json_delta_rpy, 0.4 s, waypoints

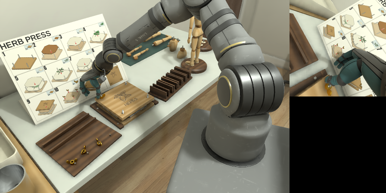R 562 -144 59, -1 0 -100, 100 2 -1, 36, tips 16 11 105, 18 60 105, 4 61 105. Base. Camera 112 434 586, 30 -73 -61, -93 -36 -2

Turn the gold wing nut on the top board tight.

{"arm": {"position": {"x": -20.2, "y": -14.1, "z": 14.4}, "rotation": {"roll": 0.2, "pitch": -0.4, "yaw": 0.0}, "grip": 0.32, "thumb": {"thumb_x": -5.9, "thumb_y": 10.9, "thumb_z": -1.8}, "index": {"index_x": 0.0, "index_y": 0.1, "index_z": 0.0}, "middle": {"middle_x": 0.0, "middle_y": 0.1, "middle_z": 0.0}}, "base": {"forward": 0.2, "left": 0.0, "turn_left": 0.0}}
